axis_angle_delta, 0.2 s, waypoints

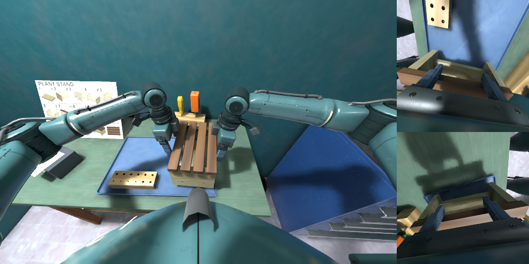R 428 -77 155, 1 14 -99, -100 9 0, 90. L 446 99 158, -2 -14 -99, 100 -9 -1, 90. Base. Head 0 45. Camera 111 1 557, 71 0 -71, 0 -100 0

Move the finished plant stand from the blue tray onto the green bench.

right position: -0.3 -3.4 0.7; rotation: 0.99 -0.11 -0.06 1.7
left position: -0.9 -5.6 0.6; rotation: -1.00 -0.06 -0.06 1.9; gripper: 9.0
base: 0.0 0.0 0.0
